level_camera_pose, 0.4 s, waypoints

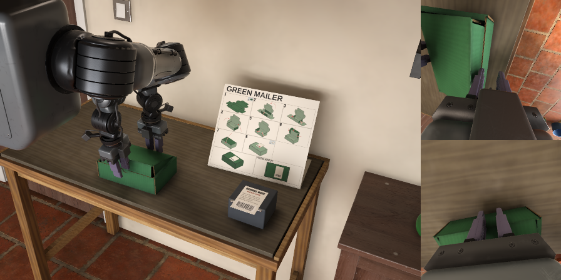R -181 852 1330, 4 100 8, 89 0 -45, 26. L -271 826 1166, 9 98 18, -44 21 -87, 30. Base. Camera 927, 1 52 85, 100 -2 0
R455713582504600508589500455026 L432706542509598518456521413030 B500500500

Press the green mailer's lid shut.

R470704576504600508589500455026 L433694547504600506454507411030
